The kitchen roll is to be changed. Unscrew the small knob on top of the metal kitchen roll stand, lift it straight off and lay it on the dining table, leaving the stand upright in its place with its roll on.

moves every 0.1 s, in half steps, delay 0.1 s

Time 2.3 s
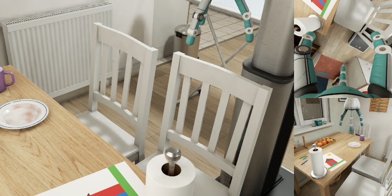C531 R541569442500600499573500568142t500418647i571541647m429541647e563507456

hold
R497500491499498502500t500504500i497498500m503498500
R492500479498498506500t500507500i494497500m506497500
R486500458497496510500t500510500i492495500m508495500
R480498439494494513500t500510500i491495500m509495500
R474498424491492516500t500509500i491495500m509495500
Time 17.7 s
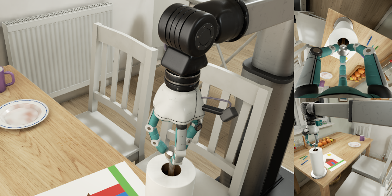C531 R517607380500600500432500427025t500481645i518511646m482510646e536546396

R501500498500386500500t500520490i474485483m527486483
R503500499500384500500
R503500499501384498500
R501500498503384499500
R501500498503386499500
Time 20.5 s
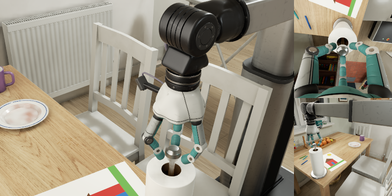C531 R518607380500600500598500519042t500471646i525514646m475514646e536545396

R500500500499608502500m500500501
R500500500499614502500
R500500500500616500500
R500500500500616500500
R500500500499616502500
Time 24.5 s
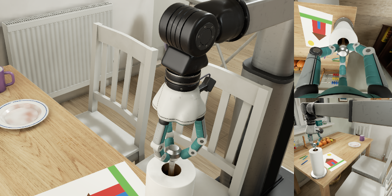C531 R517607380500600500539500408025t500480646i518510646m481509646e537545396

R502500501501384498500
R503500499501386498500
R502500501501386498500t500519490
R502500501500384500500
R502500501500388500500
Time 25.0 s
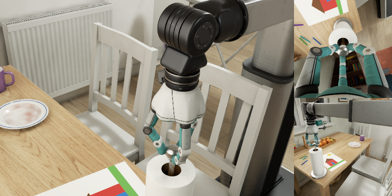C531 R517607380500600500600500497025t500480646i518510646m481510646e536545397

R502500501502404501500i474487484m526487484
R502500501502424501500
R502500501500456500500t500519490i473487484m527487484
hold
hold
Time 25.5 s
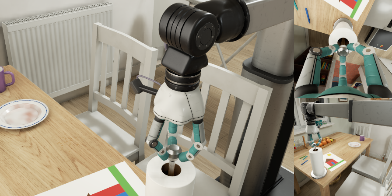C531 R517607379500600500586500551025t500480645i518510646m482510646e537545397

hold
R502496501
R502486501e501486498
R502474501e501474498
R502472501t500516492i476489486m524488486e498474499
Rt500512494i480492490m519490490
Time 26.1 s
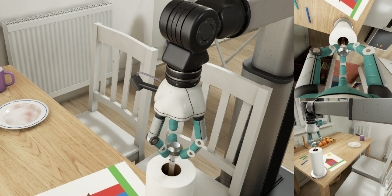C531 R518604380500600500586500550025t500481645i519510646m482510646e537541397

hold
Rt500513494
Ri479492489m520490489
hold
R497500503
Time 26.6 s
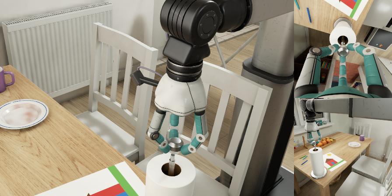C531 R518603380500600500586500550025t500480645i518510646m481510646e537541397

R491500514499502502500
R482498530496504505500
R471498552493508510500
R460498571489510513500
R453496588488512517500
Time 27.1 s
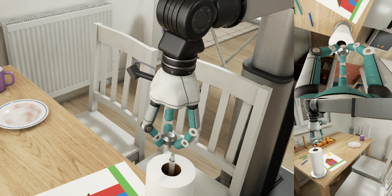C531 R513602387495600496588506546025t500480645i518511646m481510646e535541408

R446494596486514518500
R445490598488516519500
R443490597488516519500
R443488597489516520500i480491489m521491489
R443486597489516520500
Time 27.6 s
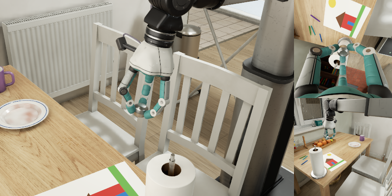C531 R497600412477596486591526532025t500480645i518511646m481510646e533541436

R445484598489514520500
R445486598492514518500
R443488597495516515500
R442492595497516510500
R446496588498514506500
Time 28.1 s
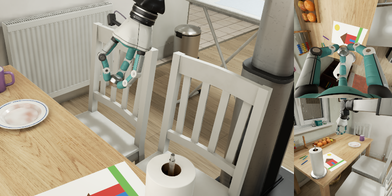C531 R482597437461591483589541517025t500480645i518510646m481510646e528541460

R454498578499512502500
R466500559500510500500
R476500541
R488500519502504501500
R496500507
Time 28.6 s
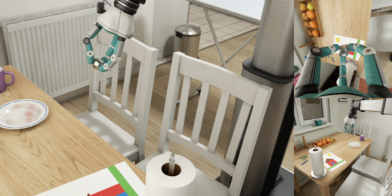C531 R472596453459590486590542510025t500480645i518510646m481510646e521541470

hold
hold
R500502500
R501508498
R500516500e502516501
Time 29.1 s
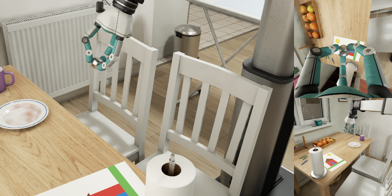C531 R471597454459590487590543509025t500480645i518510646m481510646e521542470

R500526500e501526503
R500534500e501534503
R500542500e499540502
R502550501e497544501
R502556501e494546500
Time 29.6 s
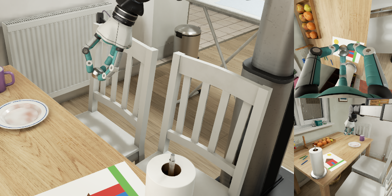C531 R471605454459590487590543509025t500480645i518510646m481510646e521548470

R500558500e494546500
R500558500e494546500
R500554500e497546501
R500556500e498546499
R500556500e498546499
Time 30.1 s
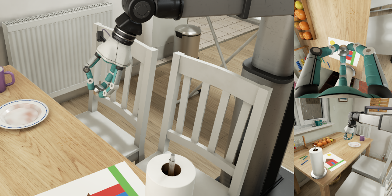C531 R471619454460591487591541509025t500480645i518510646m481510646e520563470

R500556500e498546499
R500554500e500546500
R500554500i479492489m522491488e499546502
R500556500e499546502
R500556500e497546501
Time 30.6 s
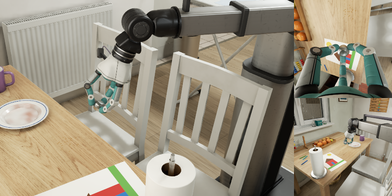C531 R471632454460591487591541509025t500480645i519511646m481511646e520576470

R500556500e500546500
R500554500e500546500
R500554500e500546500
R500556500e498546499
R500554500e500546500
